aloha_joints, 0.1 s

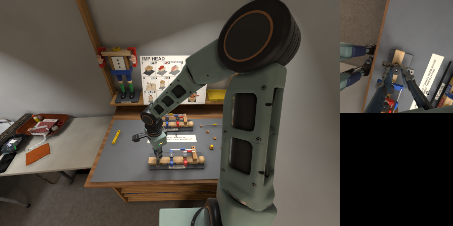R joints 10 28 46 128 -35 37 -59, 347 188 983, 0 0 -100, 85 53 0, 25. Torso joints 446. Base. Camera 2 134 1587, 73 -2 -68, -2 -100 0
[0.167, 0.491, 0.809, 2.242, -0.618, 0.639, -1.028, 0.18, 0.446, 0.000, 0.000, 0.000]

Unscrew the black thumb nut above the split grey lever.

[0.278, 0.563, 0.940, 2.230, -0.722, 0.705, -1.463, 0.00, 0.446, 0.000, 0.000, 0.000]
